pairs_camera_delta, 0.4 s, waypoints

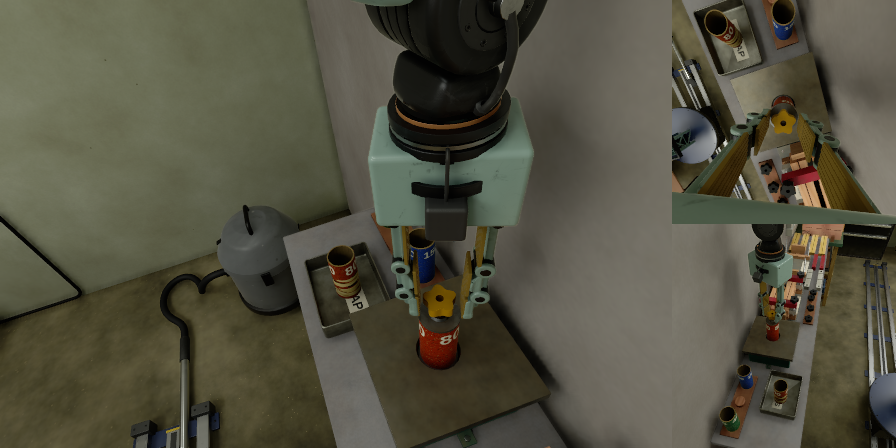R 129 88 474, 17 69 70, 97 0 -24, 49. Base. Camera 659, -17 -69 -70

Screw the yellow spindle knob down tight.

position x=+0 y=+0 z=+0 rotation rx=-6.7 ry=-26.4 rz=-26.8 | base forward=+0 left=+0 turn_left=+0.0
